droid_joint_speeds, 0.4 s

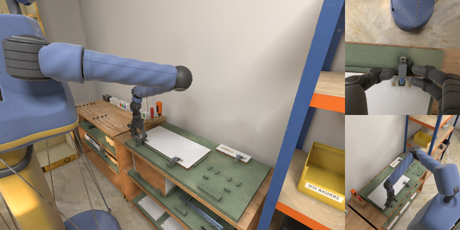R joints 80 16 -113 113 -70 -20 83, 535 36 77, 1 0 -100, -22 98 0, 39, tips 0 -31 159, 15 30 160, -15 30 160. Torso joints 850. Base. Camera 133 -1008 751, 51 76 -40, 83 -56 -1

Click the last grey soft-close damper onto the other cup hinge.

[0.09, 0.15, 0.03, 0.45, 0.05, -0.56, 0.22, 0.37, 0.000, -0.084, 0.046, 0.000, 0.080, 0.044, 0.000, 0.082, 0.044, 0.000, 0.000, 0.000, 0.000]
